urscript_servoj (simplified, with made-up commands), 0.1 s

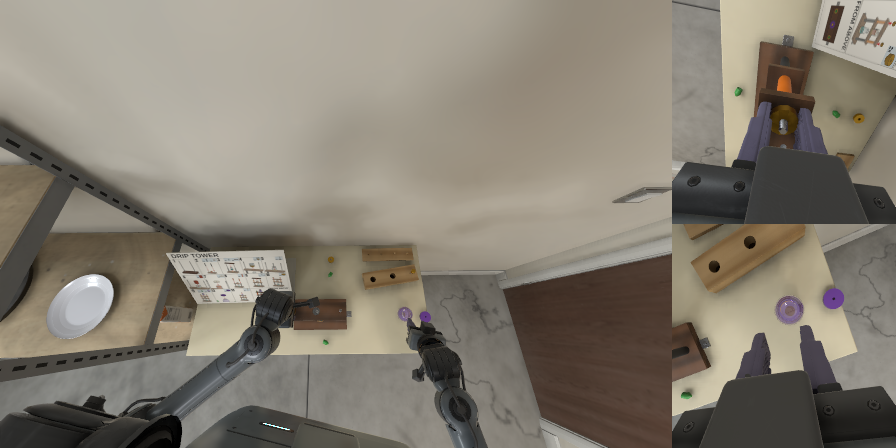R joints -42 22 -11 124 2 -56 23, 267 -250 223, 42 0 -91, 0 -100 0, 33. L joints -23 23 -35 128 33 -97 109, 228 161 263, 0 0 -100, 98 19 0, 27. Torso joints 688. Base. Head 11 66. Camera 218 11 1038, 40 8 -91, 19 -98 0
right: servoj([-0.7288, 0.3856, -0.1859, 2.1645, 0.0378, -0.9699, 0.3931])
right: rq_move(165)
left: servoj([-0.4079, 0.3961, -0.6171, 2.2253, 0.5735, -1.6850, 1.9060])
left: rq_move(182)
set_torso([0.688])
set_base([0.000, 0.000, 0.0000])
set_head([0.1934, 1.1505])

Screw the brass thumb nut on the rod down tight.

left: servoj([-0.4441, 0.3583, -0.5532, 2.2296, 0.4387, -1.6792, 1.4994])
left: rq_move(254)
set_base([0.000, 0.000, 0.0002])
set_head([0.1913, 1.1505])
